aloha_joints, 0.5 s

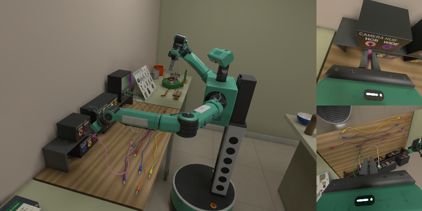R joints 124 14 -72 98 -62 88 -84, 410 92 452, 15 34 -93, 0 94 35, 5. L joints 108 72 -111 74 -85 43 3, 730 638 174, 71 0 -71, 1 -100 0, 12. Torso joints 598. Base. Camera 173 1435 785, 20 -89 -42, -96 -25 8
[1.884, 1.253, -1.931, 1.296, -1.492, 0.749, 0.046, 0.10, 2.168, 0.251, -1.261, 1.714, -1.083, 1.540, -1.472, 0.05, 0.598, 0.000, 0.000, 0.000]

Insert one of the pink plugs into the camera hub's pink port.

[1.862, 1.220, -1.921, 1.248, -1.468, 0.729, 0.022, 0.00, 2.168, 0.251, -1.262, 1.713, -1.084, 1.540, -1.473, 0.07, 0.598, 0.000, 0.000, 0.000]
